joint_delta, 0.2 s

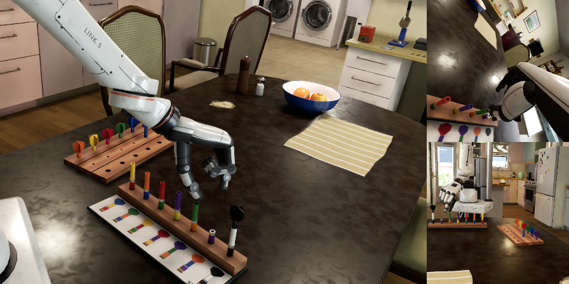R joints -12 -1 140 -103 24 88, 556 22 141, 15 -29 -95, 99 4 14, 26, tips 21 34 177, 21 100 178, 9 61 105, -14 57 94, -30 56 85. Torso joints 460. Camera 102 -638 659, 50 74 -45, 85 -51 11

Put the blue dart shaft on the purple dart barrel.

R492486494554497443501t500500500i500499500m500500500r500500500l500500500
